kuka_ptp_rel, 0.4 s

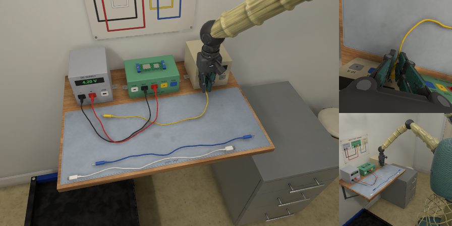R joints 131 47 7 91 -52 -46 40, 721 -585 58, -1 0 -100, 54 84 -1, 10. Torso joints 679. Camera 289 66 755, 46 -48 -75, -71 -70 1

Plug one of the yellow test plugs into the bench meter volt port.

PTP_REL {A1 -0.81, A2 -0.09, A3 0.59, A4 -1.40, A5 0.69, A6 -0.53, A7 -0.95}
GRIP(0.0)
